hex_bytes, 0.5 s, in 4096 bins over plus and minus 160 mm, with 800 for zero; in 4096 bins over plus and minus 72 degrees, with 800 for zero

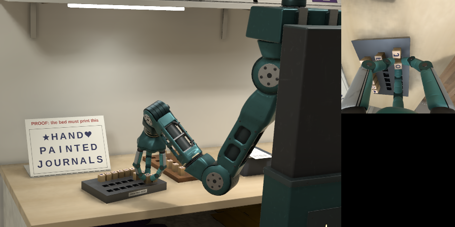R -44 596 1737, -7 99 9, 9 10 -99, 17, tips 0 -18 152, 15 9 153, -14 8 153. Base. Camera 649, 1 22 98, 100 -5 0

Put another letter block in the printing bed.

8097E18507917E9809DEC8007AB81683B84581F7CD83381D800800800
